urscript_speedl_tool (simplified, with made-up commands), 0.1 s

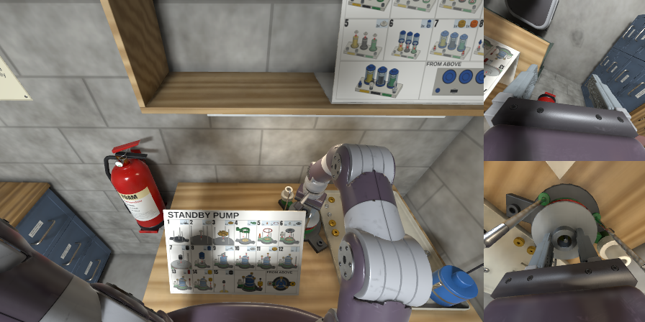R 243 713 459, 0 100 1, -84 -1 54, 43. L -384 589 118, 1 100 0, -96 1 -28, 94. Base. Camera 805, 0 69 72, 100 0 0

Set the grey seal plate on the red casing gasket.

right: speedl(in_tool([-0.004, 0.004, 0.025, 0.00, 0.00, 0.00]), a=5)
right: rq_move(164)
left: speedl(in_tool([0.000, 0.000, 0.000, 0.00, 0.00, 0.00]), a=5)
left: rq_move(0)
set_base([0.000, 0.000, 0.00])
